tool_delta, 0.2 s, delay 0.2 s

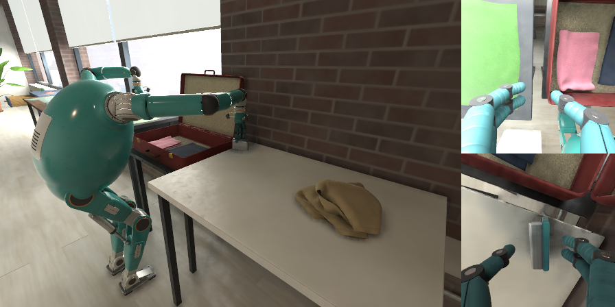R 49 401 1205, 0 100 -1, 35 1 94, 72, tips 0 -45 146, 12 44 147, -12 44 147. L -616 297 1543, 0 100 0, 73 0 -69, 39, tips 0 28 146, 12 -27 147, -12 -27 147. Base. Camera 552, 0 38 92, 100 0 0

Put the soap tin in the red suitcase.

R500500525499500501500t500500500i500500500m500499500 L500500500t500500500i500500500m500499500 B500500500
